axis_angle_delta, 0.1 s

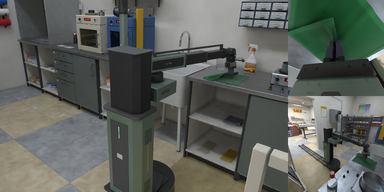R 847 -262 937, 16 -9 -98, -70 -71 -5, 5. Base. Camera -1202 -900 1485, 74 57 -36, 62 -79 1

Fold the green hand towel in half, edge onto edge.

position: 0.9 -1.4 0.5; rotation: -0.61 -0.27 0.74 9.4; gripper: 0.5
base: 0.0 0.0 0.0
